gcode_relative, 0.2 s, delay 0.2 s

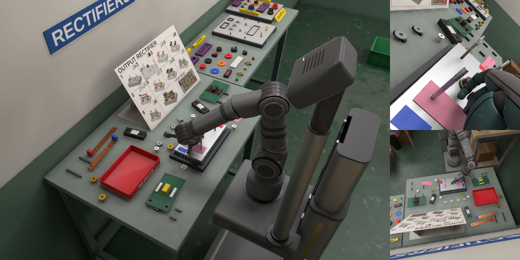R 359 -2 44, 9 -1 -100, 0 -100 1, 30, tips 12 10 91, 13 68 92, 6 37 59. Base. Camera -82 774 1032, 35 -62 -71, -87 -49 0

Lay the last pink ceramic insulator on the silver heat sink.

G91 G1 X6.9 Y-6.4 Z28.8 A0.1 B1.2 C2.5 S30.3
